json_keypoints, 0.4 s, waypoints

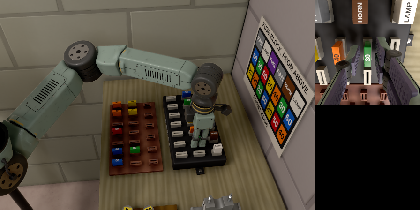R 769 128 72, 0 0 -100, 1 -100 0, 24. Base. Camera 587 -424 823, 7 68 -73, 100 -9 1
{"arm": {"points": [768.4, 127.7, 191.9, 768.3, 150.0, 71.9, 768.7, 106.0, 71.8]}, "base": [0.0, 0.0, 0.000]}

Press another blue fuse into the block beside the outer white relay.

{"arm": {"points": [762.2, 126.2, 227.5, 762.1, 148.6, 107.5, 762.6, 104.6, 107.4]}}
